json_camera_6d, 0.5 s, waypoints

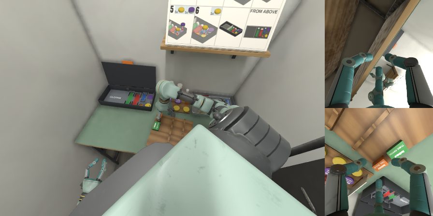R 1 37 740, -6 54 84, -100 2 -9, 66, tips 0 -41 147, 36 20 146, -35 20 147. L -362 320 670, 12 -78 61, -87 -38 -32, 33, tips 0 25 147, 21 -12 147, -22 -12 147. Base. Head -42 52. Camera 1504, 0 -61 -79
{"right": {"position": [0.001, 0.037, 0.740], "rotation": [0.064, 0.839, -0.540, -0.996, 0.021, -0.087], "gripper": 0.066, "thumb": [0.000, -0.041, 0.147], "index": [0.036, 0.020, 0.146], "middle": [-0.035, 0.020, 0.147]}, "left": {"position": [-0.362, 0.320, 0.670], "rotation": [-0.484, 0.492, 0.724, -0.868, -0.379, -0.323], "gripper": 0.033, "thumb": [0.000, 0.025, 0.147], "index": [0.021, -0.012, 0.147], "middle": [-0.022, -0.012, 0.147]}, "base": [0.000, 0.000, 0.000], "head": [-0.733, 0.908]}

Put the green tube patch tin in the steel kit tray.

{"right": {"position": [-0.029, 0.078, 0.710], "rotation": [0.229, 0.820, -0.524, -0.973, 0.197, -0.116], "gripper": 0.066, "thumb": [0.000, -0.041, 0.147], "index": [0.036, 0.021, 0.146], "middle": [-0.036, 0.020, 0.147]}, "left": {"position": [-0.362, 0.320, 0.670], "rotation": [-0.483, 0.491, 0.725, -0.868, -0.378, -0.322], "gripper": 0.033, "thumb": [0.000, 0.025, 0.147], "index": [0.021, -0.012, 0.147], "middle": [-0.022, -0.012, 0.147]}, "base": [0.000, 0.000, 0.000], "head": [-0.732, 0.908]}
